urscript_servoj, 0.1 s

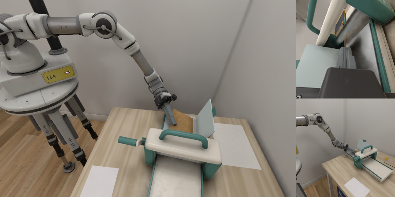R joints -60 83 -3 67 90 -72 38, 535 397 84, 91 -34 -22, -32 -26 -91, 0. Torso joints 350. Camera 782 88 550, -61 45 -65, 60 80 -1
servoj([-1.0505, 1.4517, -0.0466, 1.1623, 1.5628, -1.2557, 0.6657])
rq_move(255)
set_torso([0.350])

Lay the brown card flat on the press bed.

servoj([-1.0518, 1.4504, -0.0462, 1.1659, 1.5630, -1.2567, 0.6680])
rq_move(217)
